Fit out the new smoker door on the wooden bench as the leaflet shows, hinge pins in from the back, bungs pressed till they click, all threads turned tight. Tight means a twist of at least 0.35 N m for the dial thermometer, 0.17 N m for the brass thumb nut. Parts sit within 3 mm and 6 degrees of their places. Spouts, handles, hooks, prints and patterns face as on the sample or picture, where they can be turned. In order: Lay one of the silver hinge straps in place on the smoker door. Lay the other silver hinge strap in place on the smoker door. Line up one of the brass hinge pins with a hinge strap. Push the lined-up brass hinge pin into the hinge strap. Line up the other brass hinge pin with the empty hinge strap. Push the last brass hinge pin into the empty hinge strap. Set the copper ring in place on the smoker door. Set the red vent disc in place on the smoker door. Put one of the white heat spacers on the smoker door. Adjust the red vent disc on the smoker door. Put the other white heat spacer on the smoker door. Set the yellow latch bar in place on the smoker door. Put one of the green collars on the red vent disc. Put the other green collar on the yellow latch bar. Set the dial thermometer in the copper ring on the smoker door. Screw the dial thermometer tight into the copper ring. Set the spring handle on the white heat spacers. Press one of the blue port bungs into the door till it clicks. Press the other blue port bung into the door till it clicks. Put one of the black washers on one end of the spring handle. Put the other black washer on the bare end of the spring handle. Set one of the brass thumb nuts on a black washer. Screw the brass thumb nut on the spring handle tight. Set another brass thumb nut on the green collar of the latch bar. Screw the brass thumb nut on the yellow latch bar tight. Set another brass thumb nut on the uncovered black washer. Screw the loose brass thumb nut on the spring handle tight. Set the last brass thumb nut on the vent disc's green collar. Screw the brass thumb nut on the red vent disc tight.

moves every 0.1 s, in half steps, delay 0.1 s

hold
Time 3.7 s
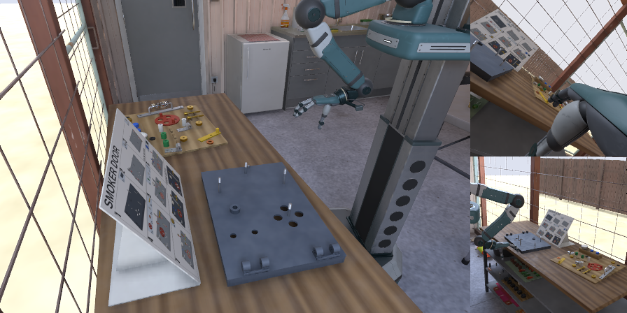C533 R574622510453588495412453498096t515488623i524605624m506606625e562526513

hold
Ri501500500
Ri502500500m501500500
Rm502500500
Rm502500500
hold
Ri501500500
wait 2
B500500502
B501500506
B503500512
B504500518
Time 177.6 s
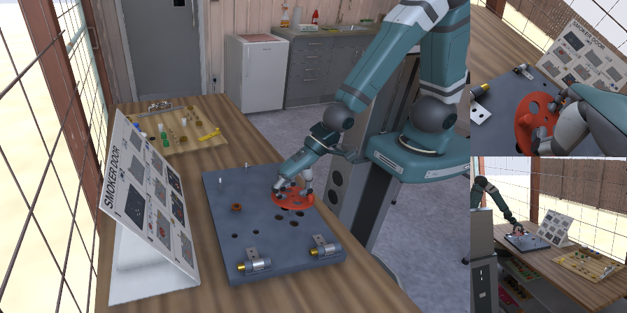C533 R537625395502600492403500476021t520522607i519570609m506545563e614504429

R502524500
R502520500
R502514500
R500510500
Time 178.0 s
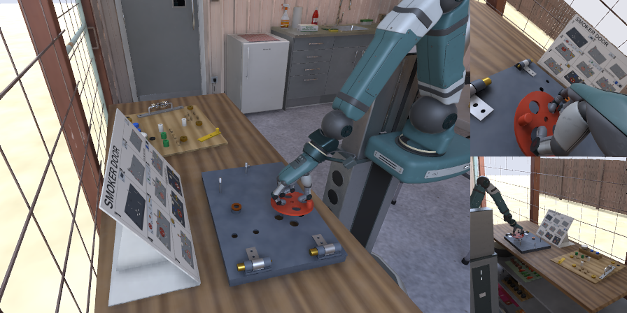C533 R537630395502600492403500476021t520522607i519570609m506545563e610506427

R500506498
hold
R502498500
hold
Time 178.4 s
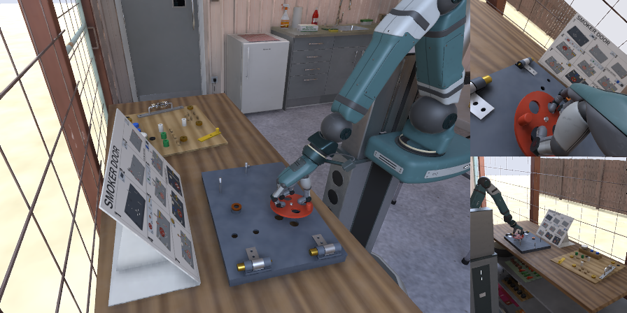C533 R537632394502600491403500476021t520522607i519570609m506545563e609506427

R500500500
R500508500
R502518500
R502528500
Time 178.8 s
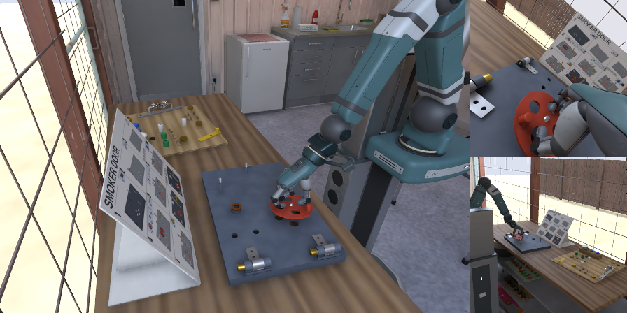C533 R537634394502600491403500476021t520522607i519570608m506545563e607507426

R502534502
R500528500
R502518500t500515495i501485493
Rt500505499i500495498
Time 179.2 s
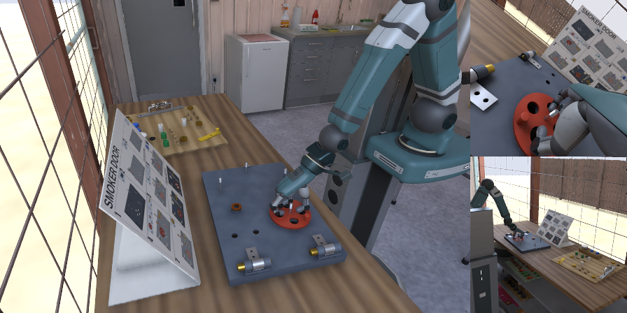C533 R537640395502600492403500476021t520522607i518570609m506545563e602510424

Rt500499500i500501500
Rt500496500i501503500
Rt499495500i501505500
Rt499497500i500505500m500500501
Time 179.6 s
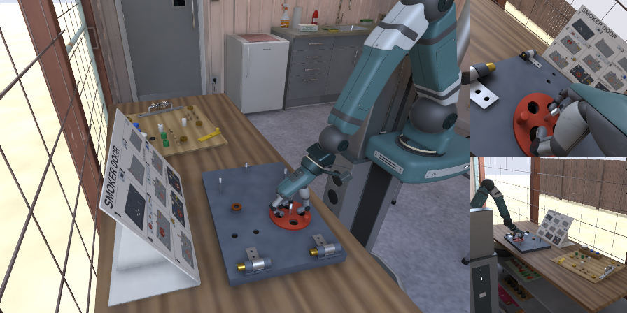C533 R537640395502600491403500476023t520520607i518572609m506545563e602510424

Rt498500499i499502499m500499505
Rt497501499i498500499m500499506
Rm500500506
Rm500500506
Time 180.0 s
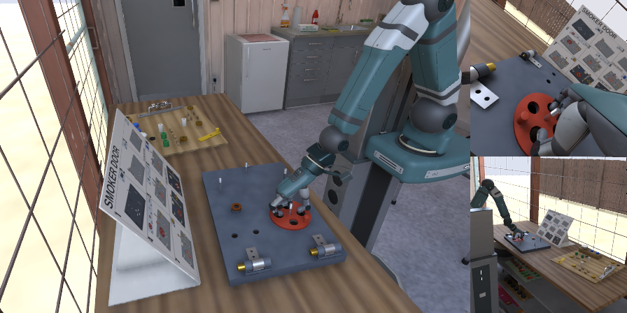C533 R537640395502600492403500476025t518519607i517575608m506544568e602510424

Rm500500505
hold
hold
R500482500
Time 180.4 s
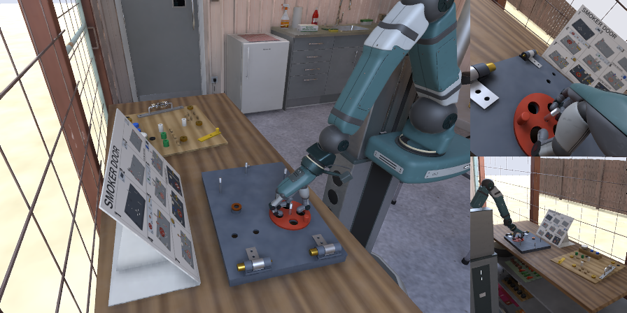C533 R537640395502600492403500476025t517519606i517575608m506544573e602510424

R500462500
R500442500
R500432500
R500442500m500500501
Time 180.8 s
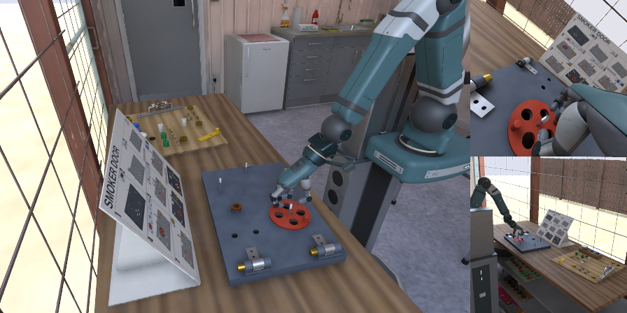C533 R537631395502600491403500476025t517519606i517575608m506544573e608507426

R500462500
R500484500
hold
R500500500
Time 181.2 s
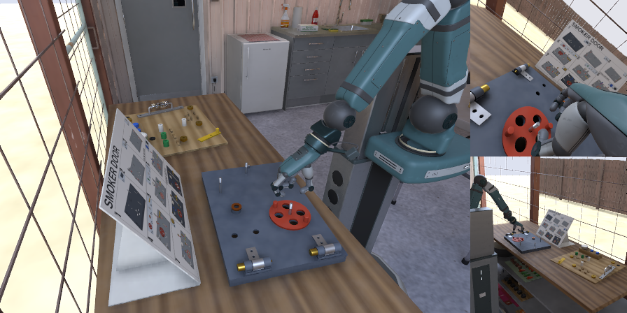C533 R537624395502600492403500476025t517519606i517575608m506544574e615503429

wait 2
Rt500499504i500503505m500499504
Rt501491512i501513514m499505522
Rt500480517i503524516m498528544
Rt497473512i506525510m498554544
Rt498478505i505513503m501554527
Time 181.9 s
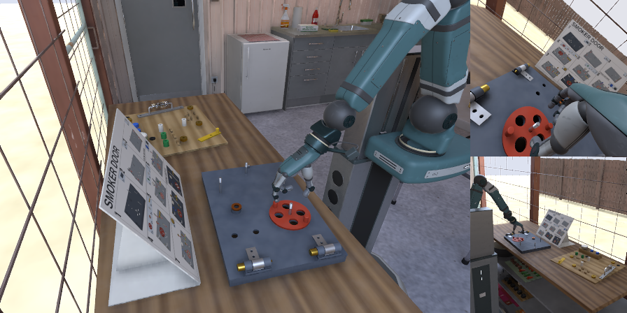C533 R537624395502600492403500476069t517500624i519600625m503569619e615503429

Rt499489500i504504500m503533506
Rt500496499i502502500m502516500
Rm501507499
hold
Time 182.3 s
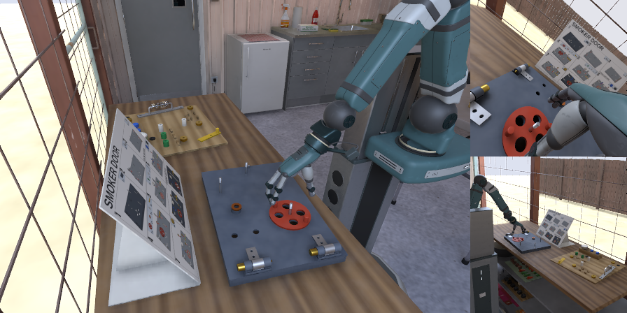C533 R537624395502600492403500476096t515489623i523605625m506604626e615503429

R498498500500502500500t500505501i500495501m500494500
R488488506t500516501i500488500m500488500
R476476516502504500500m500488500
R449476531504506502500t500512500i501494499m500488500
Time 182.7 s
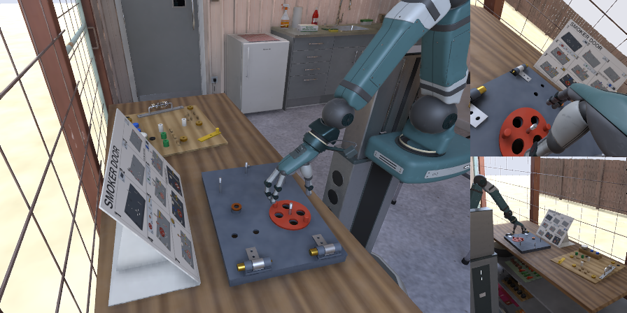C533 R534621396502600492403500478077t516501625i523592626m506595625e616503430

R425484547506508502500t500511500i501491499m500488500
R411492552506510500500t500513500i500488500m500488500
R407496554506510502500t500513500i500489500m500488500
R407498556506508502500t500510500i500488500m500488500
